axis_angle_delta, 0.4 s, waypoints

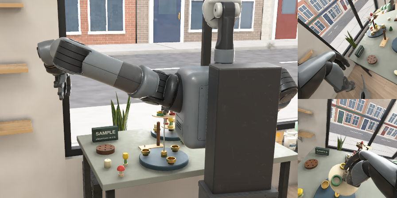R 428 106 235, 17 34 -92, 98 -18 11, 9, tips 17 34 123, 25 62 123, 6 58 124, -14 43 56. L 459 529 313, 0 0 -100, -96 27 -1, 48, tips 17 -15 124, 26 -79 125, 6 -79 125, -13 -40 67. Base. Camera -1096 447 670, 96 -17 -24, -17 -98 1

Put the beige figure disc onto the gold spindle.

right position: 0.0 0.1 -10.4; rotation: -0.04 -0.03 -1.00 4.1; gripper: 0.0; thumb: 0.0 0.7 -0.2; index: 0.0 -0.3 -0.1; middle: 0.0 -0.7 -0.3; ring: 0.0 -0.1 0.1
left position: 0.0 0.0 0.0; gripper: 4.9; thumb: 0.0 0.0 0.0; index: 0.0 0.0 0.0; middle: 0.0 0.0 0.0; ring: 0.0 0.0 0.0
